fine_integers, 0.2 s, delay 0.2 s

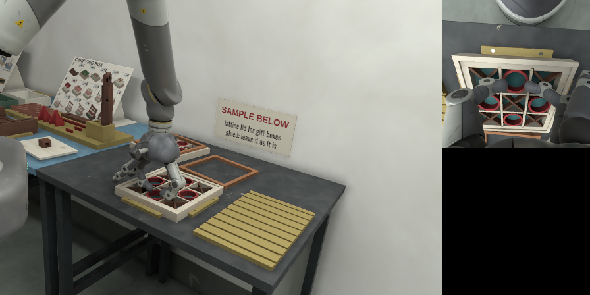R 464 178 24, 0 -1 -100, -50 87 -1, 30, tips 0 -28 158, 30 124 158, 0 25 159, -30 125 157. Camera 175 -613 447, 49 81 -31, 87 -48 11
46365,17840,2357,-8077,30354,-111,2981,0,-2766,15763,3034,12400,15769,0,2545,15906,-3034,12454,15719

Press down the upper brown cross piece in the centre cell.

46358,17764,2278,-8031,30390,-122,3060,0,-2786,15794,3034,12499,15699,0,2604,15992,-3034,12491,15697
